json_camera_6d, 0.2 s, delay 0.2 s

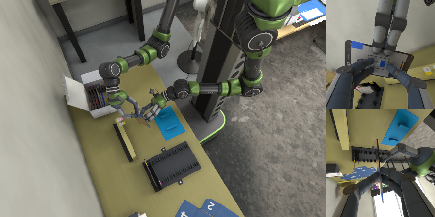R -131 26 1023, 64 62 45, 59 -77 23, 0, tips 0 -8 144, 12 6 146, -12 6 146. L -99 43 1049, -67 69 -27, -54 -21 81, 27, tips 0 22 145, 12 -22 147, -12 -21 147. Base. Camera 1963, 0 -46 -89
{"right": {"position": [-0.131, 0.026, 1.023], "rotation": [-0.489, -0.114, 0.865, 0.591, -0.773, 0.232], "gripper": 0.000, "thumb": [0.000, -0.008, 0.144], "index": [0.012, 0.006, 0.146], "middle": [-0.012, 0.006, 0.146]}, "left": {"position": [-0.099, 0.043, 1.049], "rotation": [-0.501, -0.695, -0.515, -0.542, -0.212, 0.813], "gripper": 0.027, "thumb": [0.000, 0.022, 0.145], "index": [0.012, -0.022, 0.147], "middle": [-0.012, -0.021, 0.147]}, "base": [0.000, 0.000, 0.000]}

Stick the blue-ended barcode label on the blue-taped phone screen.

{"right": {"position": [-0.130, 0.021, 1.011], "rotation": [-0.503, -0.106, 0.858, 0.578, -0.779, 0.242], "gripper": 0.000, "thumb": [0.000, 0.010, 0.135], "index": [0.012, -0.010, 0.138], "middle": [-0.012, -0.011, 0.138]}, "left": {"position": [-0.100, 0.043, 1.050], "rotation": [-0.508, -0.691, -0.515, -0.537, -0.213, 0.816], "gripper": 0.027, "thumb": [0.000, 0.023, 0.145], "index": [0.012, -0.021, 0.147], "middle": [-0.012, -0.021, 0.147]}, "base": [0.000, 0.000, 0.000]}
